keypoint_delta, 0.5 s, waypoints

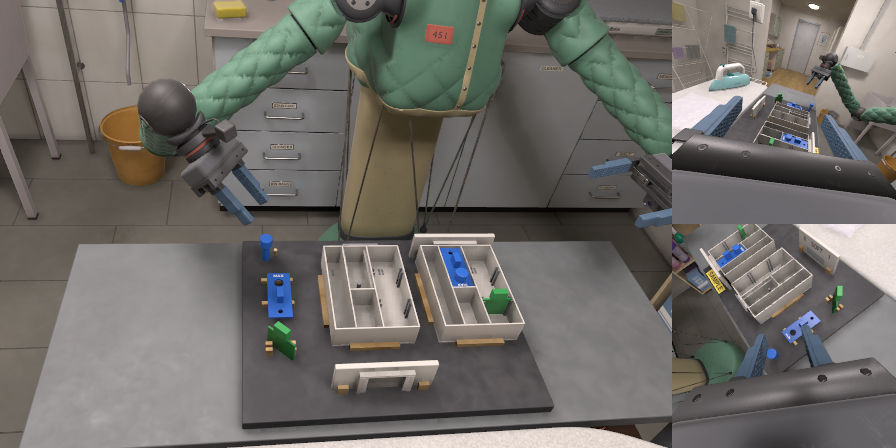R -70 640 724, 67 70 -24, -34 0 -94, 48. L 515 532 702, -95 7 -30, -30 -1 95, 110. Camera 825, 7 67 74, 99 -11 0

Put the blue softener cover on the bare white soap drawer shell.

R572561399426540577488540570 L500500500500500500500500500
